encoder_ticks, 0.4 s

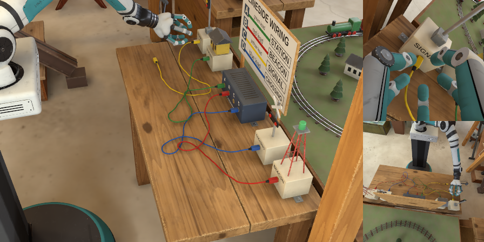R joints -43 68 71 73 -37 56, 746 449 91, 87 4 -49, -6 -98 -18, 44, tips 0 -30 146, 28 -9 146, 18 24 146, -18 24 147, -28 -9 146. Torso joints 753. Base. Camera 293 -1124 997, 20 73 -65, 96 -27 0
1556,2824,2851,2874,1631,2690,44,0,-30,146,28,-9,146,18,24,146,-18,24,147,-28,-9,146,753,0,0,2048

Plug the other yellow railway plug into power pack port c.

1601,2675,3024,2832,1856,2503,44,0,-30,147,28,-9,146,18,24,146,-18,24,147,-28,-9,146,753,0,0,2048
